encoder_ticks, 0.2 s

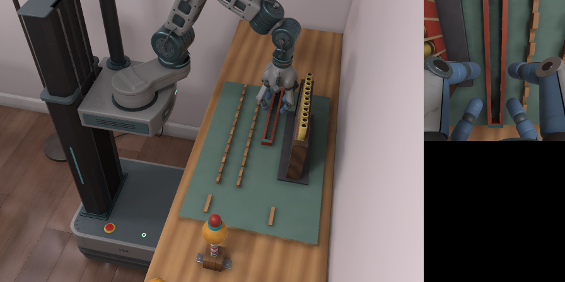R joints -48 61 17 104 0 59 -145, 535 42 910, 0 0 -100, -68 74 0, 59, tips 0 -39 158, 39 0 158, 0 39 158, -38 0 157. Torso joints 535. Base. Camera 552 -1054 1877, -14 67 -73, 98 21 1
1499,2741,2237,3235,2048,2720,395,59,0,-39,158,39,0,158,0,39,158,-38,0,157,535,0,0,2048

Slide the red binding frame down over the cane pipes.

1499,2741,2246,3242,2048,2705,395,59,0,-39,158,39,0,158,0,39,158,-39,0,157,535,0,0,2048
